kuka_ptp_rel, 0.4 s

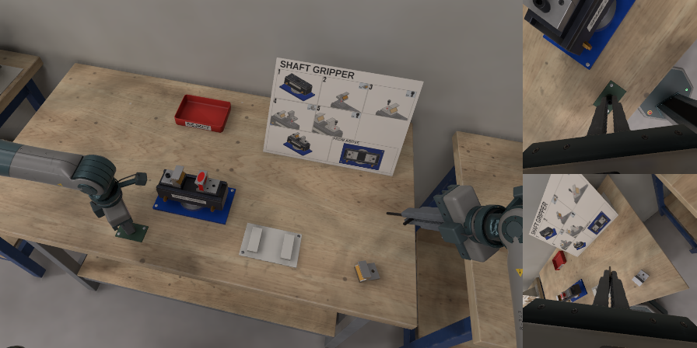R joints 94 52 -71 82 -75 81 -124, 726 -304 264, 30 49 -82, -32 -75 -57, 5. L joints 90 65 -95 133 -94 86 40, 443 316 34, 1 0 -100, -46 -89 0, 12. Torso joints 659. Base. Camera 249 -193 941, 49 27 -83, 51 -86 3

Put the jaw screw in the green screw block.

R: GRIP(0.0)
L: PTP_REL {A1 -0.06, A2 0.00, A3 -0.03, A4 -0.05, A5 -0.08, A6 -0.05, A7 -0.04}
L: GRIP(0.1)
